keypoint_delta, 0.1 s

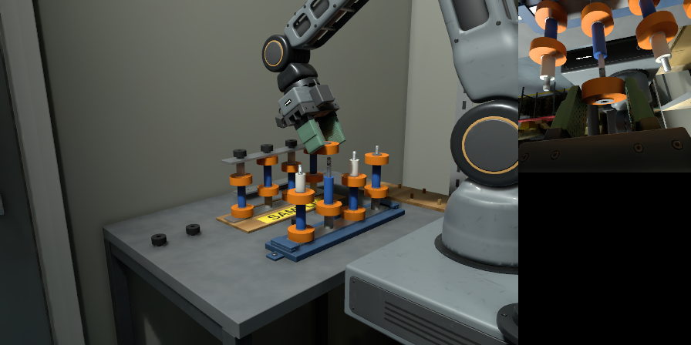R 117 140 768, 34 84 -41, 77 0 64, 46. Base. Camera 1182, -1 25 97, 100 3 0

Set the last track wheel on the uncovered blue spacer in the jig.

R504504494509500507494500494 B500500500
